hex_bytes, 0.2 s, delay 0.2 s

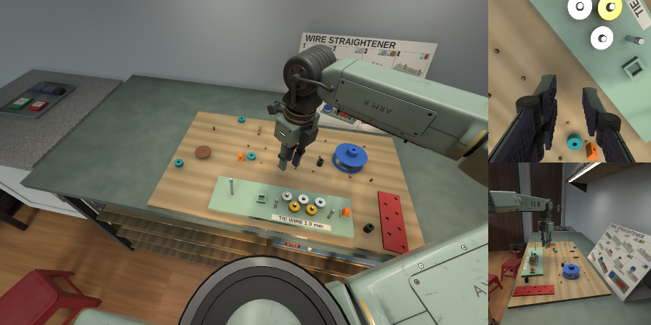R 115 437 363, 0 100 -1, -78 0 -62, 25. Base. Camera 1316, 0 77 63, 100 0 0

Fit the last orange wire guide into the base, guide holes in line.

6F18D9826800815C5AC8A800800800
